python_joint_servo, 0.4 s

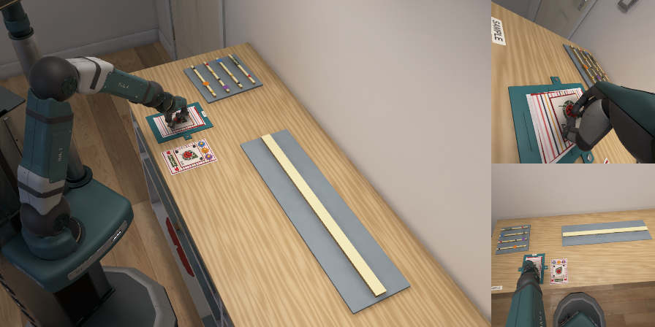R joints -93 19 116 7 0, 18 534 8, 0 0 -100, -5 100 0, 2, tips 18 34 106, 18 59 107, 7 43 74. Torso joints 470. Base. Camera 857 -312 1063, -38 57 -73, 83 56 0
arm.servo_j([-1.622, 0.332, 2.033, 0.127, -0.003])
arm.gripper.move(0.002)
arm.move_thumb(0.018, 0.034, 0.106)
arm.move_index(0.018, 0.059, 0.107)
arm.move_middle(0.007, 0.043, 0.074)
torso.move(0.470)
base.move(0.000, 0.000, 0.000)

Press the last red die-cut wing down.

arm.servo_j([-1.629, 0.339, 1.905, 0.262, -0.007])
arm.gripper.move(0.006)
arm.move_thumb(0.017, 0.031, 0.106)
arm.move_index(0.018, 0.063, 0.108)
